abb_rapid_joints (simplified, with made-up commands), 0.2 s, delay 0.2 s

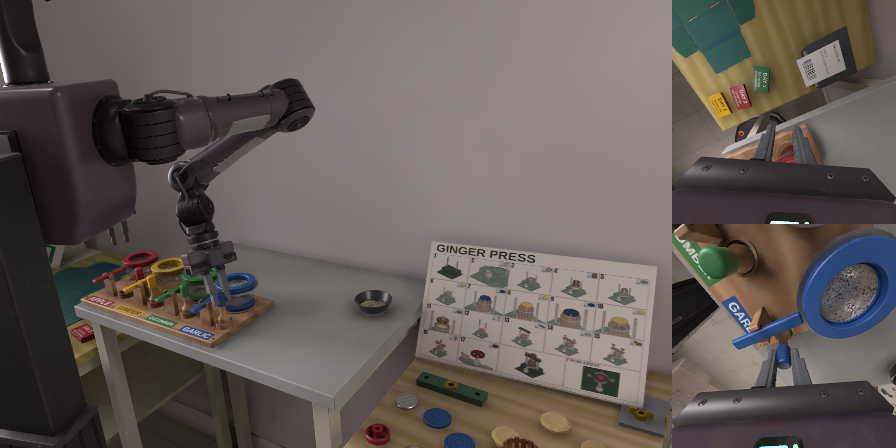R joints 94 34 -130 131 -73 -10 131, 233 -211 88, -19 -25 -95, 79 -61 0, 18. L joints 100 41 -125 92 -62 6 3, 502 244 112, 0 0 -100, 68 -74 0, 24. Torso joints 916. Base. Camera -748 -776 636, 91 26 -33, 25 -97 -7
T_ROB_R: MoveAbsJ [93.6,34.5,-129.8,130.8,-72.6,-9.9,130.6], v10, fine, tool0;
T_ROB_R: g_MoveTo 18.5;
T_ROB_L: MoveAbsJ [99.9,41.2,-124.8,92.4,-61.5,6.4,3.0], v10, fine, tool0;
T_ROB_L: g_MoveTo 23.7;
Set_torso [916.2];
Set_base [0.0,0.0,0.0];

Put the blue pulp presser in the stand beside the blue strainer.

T_ROB_R: MoveAbsJ [93.3,34.8,-130.1,130.5,-72.2,-10.4,129.9], v10, fine, tool0;
T_ROB_R: g_MoveTo 34.5;
